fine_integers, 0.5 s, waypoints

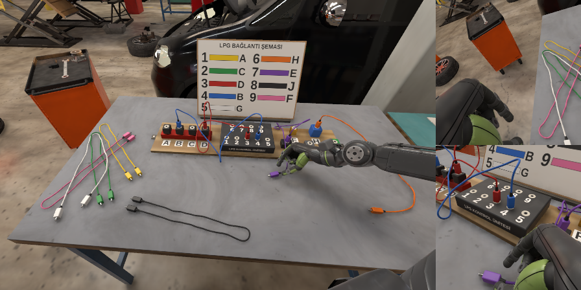R 420 -352 858, 6 55 -83, 100 -9 1, 11, tips 15 29 125, 15 65 125, 6 44 74, -10 40 66, -22 39 59. L 491 395 1037, 3 -16 -99, -98 -18 0, 12, tips 15 -28 124, 15 -66 126, 6 -43 74, -10 -40 66, -21 -39 60. Base. Head -18 45. Camera 98 -24 1376, 67 -21 -71, -30 -95 0
42018,-35188,85824,-19796,-18106,-6083,1075,1481,2868,12460,1517,6504,12530,644,4381,7418,-973,4023,6565,-2168,3911,5935,49095,39549,103713,23251,-19408,1954,1163,1472,-2816,12438,1548,-6627,12593,645,-4330,7423,-957,-3973,6625,-2095,-3891,5967,0,0,0,-3099,7902

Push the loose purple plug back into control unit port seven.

42085,-33655,83698,-19808,-18123,-6060,1072,1481,2848,12463,1502,6540,12532,638,4371,7382,-977,4052,6555,-2137,3886,5973,49123,39515,103708,23259,-19416,1935,1171,1463,-2784,12437,1519,-6641,12592,641,-4337,7441,-962,-3979,6623,-2073,-3884,5973,-2,9,1,-3081,7902
